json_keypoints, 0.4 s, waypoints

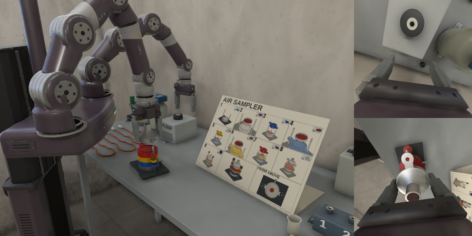R 273 48 149, 0 0 -100, 89 46 0, 80. L 433 455 133, -1 -1 -100, -77 64 0, 92. Base. Camera 374 -893 523, 1 95 -31, 100 -2 -3
{"right": {"points": [272.2, 48.2, 268.9, 228.4, 25.6, 148.7, 317.0, 71.0, 149.1]}, "left": {"points": [434.1, 456.4, 253.3, 390.5, 490.5, 133.2, 476.2, 419.1, 133.5]}, "base": [0.0, 0.0, 0.000]}

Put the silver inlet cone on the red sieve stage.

{"right": {"points": [272.2, 48.4, 269.5, 231.9, 27.4, 149.3, 313.6, 69.3, 149.7]}, "left": {"points": [429.8, 531.8, 176.7, 377.5, 551.3, 56.7, 481.6, 511.4, 56.6]}, "base": [0.0, -0.1, 0.000]}
